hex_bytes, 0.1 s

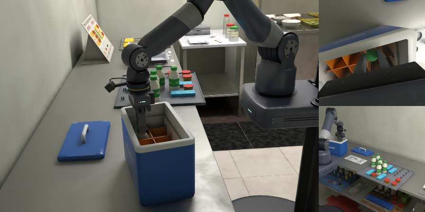R -77 484 972, 0 100 0, -25 0 97, 30. Base. Camera 629, -2 39 92, 100 4 0

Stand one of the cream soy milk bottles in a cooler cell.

7FD80480A800800800C2F800800800
